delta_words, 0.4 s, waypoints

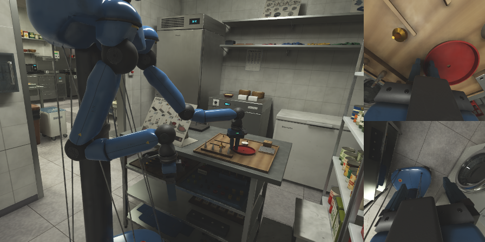R -12 465 702, 15 99 0, 5 -1 -100, 94. L 355 492 1223, 0 100 0, 99 0 15, 22. Base. Camera 1383, 1 26 96, 100 -5 0

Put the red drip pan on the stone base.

R right 0 L down 5 tipaway 0 close 22 B500500500
